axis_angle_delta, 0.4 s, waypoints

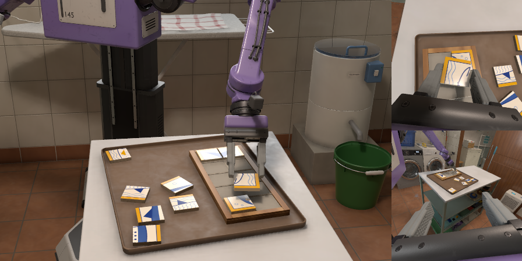R 322 -207 305, 22 95 -23, 93 -13 34, 94. L 481 615 73, 62 25 -75, 36 -93 0, 54. Camera 1464 895 643, -84 -34 -42, -38 93 1

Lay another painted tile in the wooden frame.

right position: -0.1 0.1 0.0
left position: 0.7 3.1 -0.5; rotation: -0.07 0.11 0.99 11.4; gripper: 4.6
